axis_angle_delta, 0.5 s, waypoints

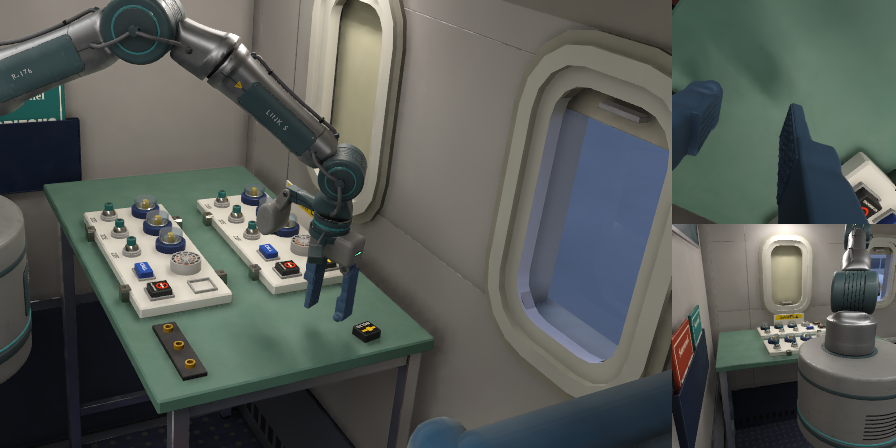R 595 -332 50, -6 10 -99, -47 87 12, 48. Base. Camera -18 -1403 755, 47 78 -41, 88 -47 9

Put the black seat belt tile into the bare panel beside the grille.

position: 7.1 -4.4 -1.2; rotation: 0.01 0.00 -1.00 17.5
